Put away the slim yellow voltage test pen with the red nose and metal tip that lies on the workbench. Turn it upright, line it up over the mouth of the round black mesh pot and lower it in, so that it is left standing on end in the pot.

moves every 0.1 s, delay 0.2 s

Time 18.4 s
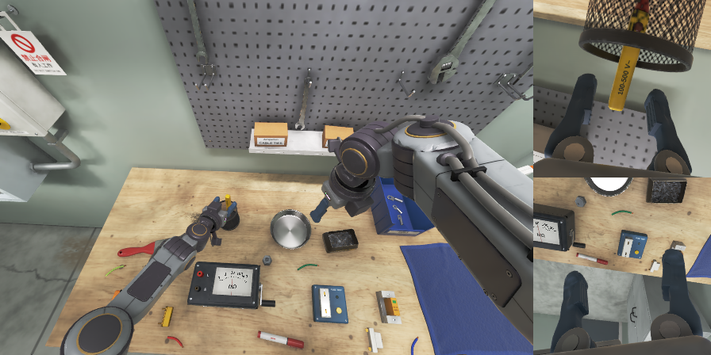C557 R535599296500600500592500538072e541525235 L465663333527551582405500531052e434603240

L491454470
L493461476
L495471484
L497484491
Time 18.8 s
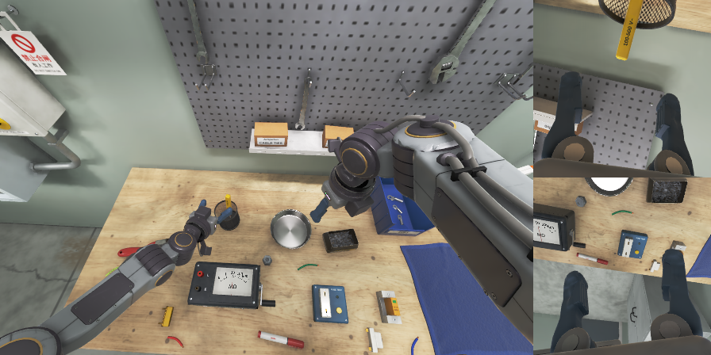C557 R535599296500600500592500538072e541525235 L462648322527550582405500531072e419589234

hold
hold
hold
hold
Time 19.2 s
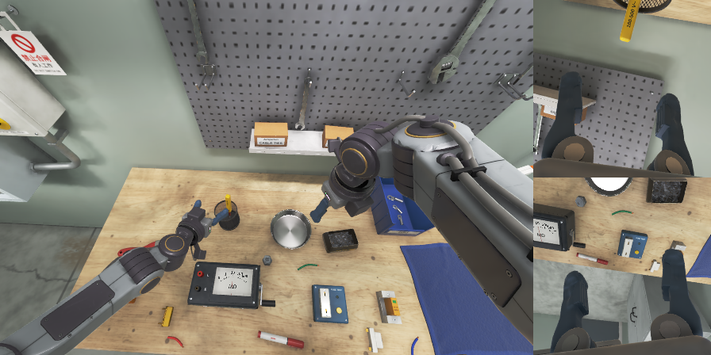C557 R535599296500600500592500538072e541525235 L461642319527551582405500532072e415584230

hold
hold
hold
hold
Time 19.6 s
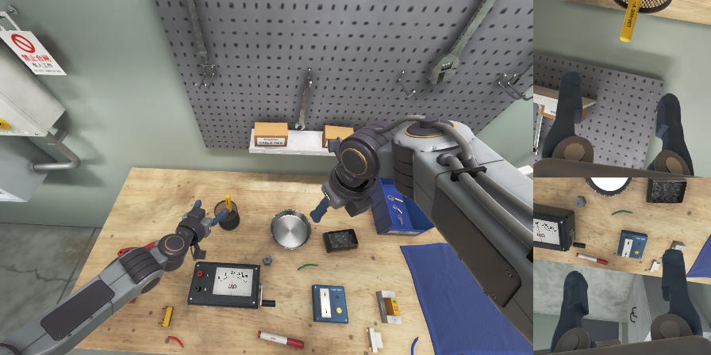C557 R535599296500600500592500538072e541525235 L461642319527551582405500532072e415584230

hold
hold
hold
hold
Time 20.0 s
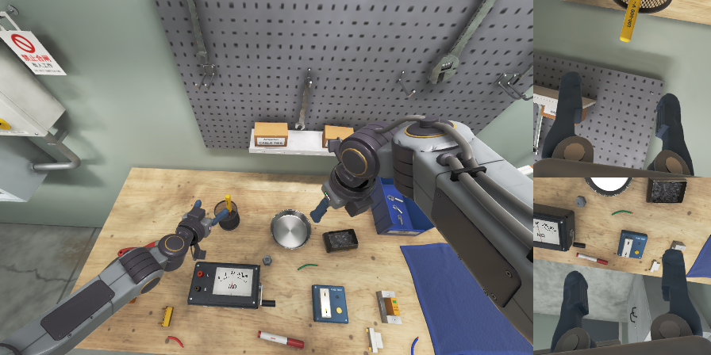C557 R535599296500600500592500538072e541525235 L461642319527551582405500532072e415584230

done
